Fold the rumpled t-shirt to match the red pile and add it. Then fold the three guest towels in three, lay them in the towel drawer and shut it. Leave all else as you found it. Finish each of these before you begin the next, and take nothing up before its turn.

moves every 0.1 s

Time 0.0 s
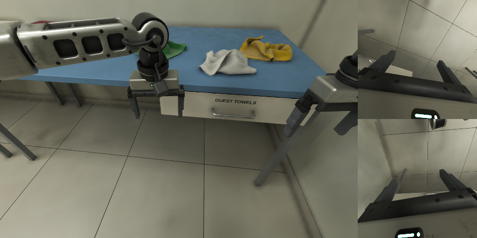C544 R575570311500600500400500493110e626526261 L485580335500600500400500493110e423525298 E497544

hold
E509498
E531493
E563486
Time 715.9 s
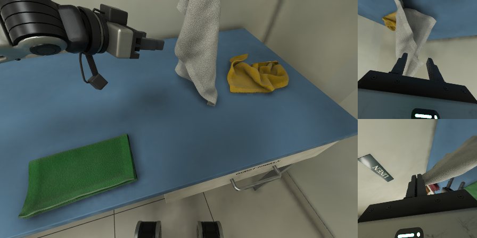C553 R519493371422540548528591468002e596511295 L484548345558542570423500564050e387529277 E500552

hold
hold
hold
hold
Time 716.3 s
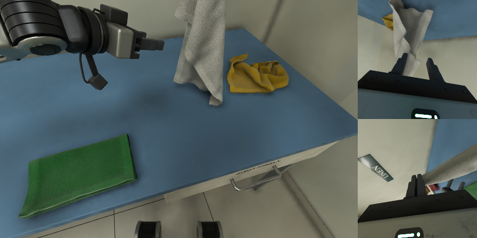C553 R519493371422541548528591468002e596511295 L484548345558543570423499564050e387529277 E500552

hold
hold
hold
hold
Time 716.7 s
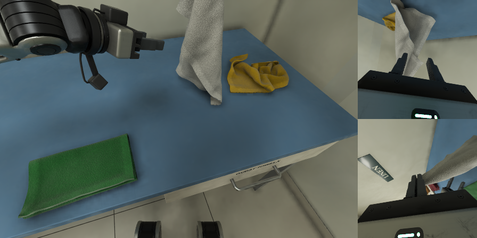C553 R519493371422541548528591468002e596511295 L484548345558543570423499564050e387529277 E500552

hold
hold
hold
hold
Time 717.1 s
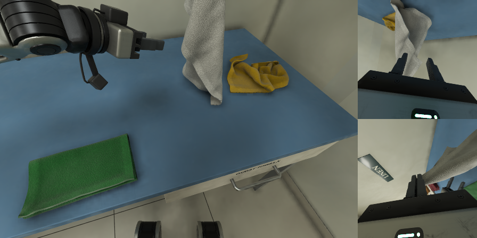C553 R519493371422541548528591468002e596511295 L484548345558543570423499564050e387529277 E500552

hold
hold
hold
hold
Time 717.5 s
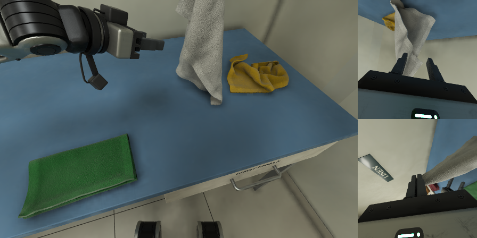C553 R519493371422541548528591468002e596511295 L484548345558543570423499564050e387529277 E500552

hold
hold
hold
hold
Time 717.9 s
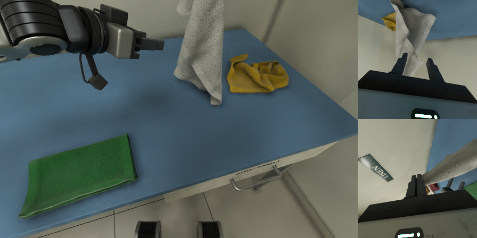C553 R519493371422541548528591468002e596511295 L484548345558543570423499564050e387529277 E500552

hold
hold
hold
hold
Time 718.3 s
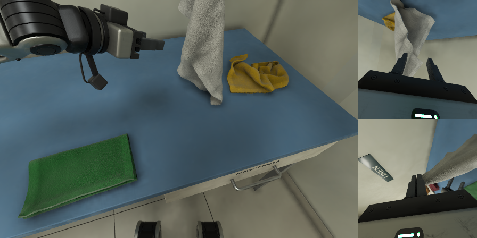C553 R519493371422541548528591468002e596511295 L484548345558543570423499564050e387529277 E500552

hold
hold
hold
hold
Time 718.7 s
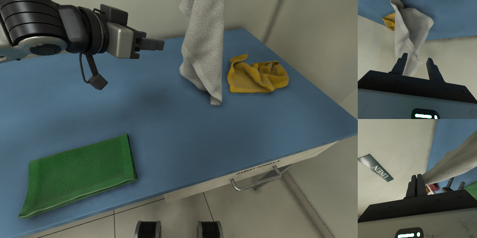C553 R519493371422541548528591468002e596511295 L484548345558543570423499564050e387529277 E500552

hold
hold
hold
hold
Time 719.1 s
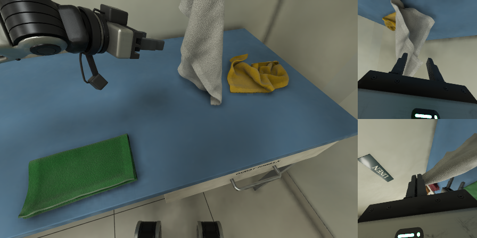C553 R519493371422541548528591468002e596511295 L484548345558543570423499564050e387529277 E500552

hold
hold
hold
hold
